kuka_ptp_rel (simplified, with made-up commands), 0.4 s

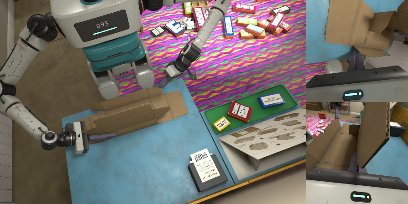R joints 58 56 -77 90 -48 54 -83, 469 -122 55, 1 85 -53, 100 -2 0, 3. L joints 81 79 -110 130 -77 39 -121, 304 159 36, 2 -64 -76, 41 -69 60, 1. Torso joints 340. Base. Camera 811 48 917, -45 6 -89, 30 95 -9

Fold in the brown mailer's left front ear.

R: PTP_REL {A1 -0.26, A2 -0.04, A3 -0.01, A4 -0.08, A5 0.01, A6 -0.14, A7 -0.30}
R: GRIP(3.2)
L: PTP_REL {A1 2.55, A2 -13.35, A3 2.60, A4 -8.40, A5 0.00, A6 -0.80, A7 7.82}
L: GRIP(5.2)
SET_torso({t1 2.4})
